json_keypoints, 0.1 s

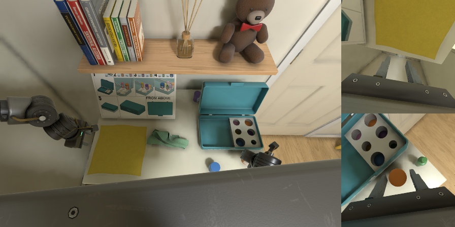R 272 -398 862, 34 -25 -91, -60 -80 0, 62. L 421 352 916, 17 4 -99, -97 16 -16, 42. Base. Head -6 60. Camera 116 -7 1619, 49 -5 -87, -10 -99 0
{"right": {"points": [231.3, -368.1, 970.7, 296.6, -365.6, 862.1, 248.0, -431.2, 862.0]}, "left": {"points": [401.6, 346.7, 1034.6, 391.4, 356.8, 911.5, 451.5, 346.8, 921.2]}, "base": [0.0, 0.0, 0.000], "head": [-0.101, 1.052]}

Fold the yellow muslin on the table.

{"right": {"points": [222.9, -359.7, 993.6, 288.3, -356.6, 885.0, 240.2, -422.7, 884.9]}, "left": {"points": [405.2, 346.5, 1035.2, 390.7, 355.9, 912.5, 451.1, 346.0, 920.1]}, "base": [0.1, 0.0, 0.000]}
